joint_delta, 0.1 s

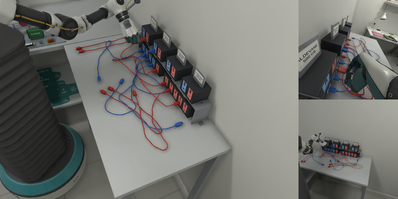R joints 44 7 44 -39 -98 133, 547 -443 116, 25 -30 -92, -69 -72 5, 0, tips 15 36 107, 19 51 108, 7 45 63, -10 43 56, -22 42 51. Torso joints 452. Base. Camera -350 -954 825, 60 28 -75, 48 -87 6

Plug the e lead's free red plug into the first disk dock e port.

R508502483513504513500t503506497i501495496m500500500r500500500l501499501 B500500500
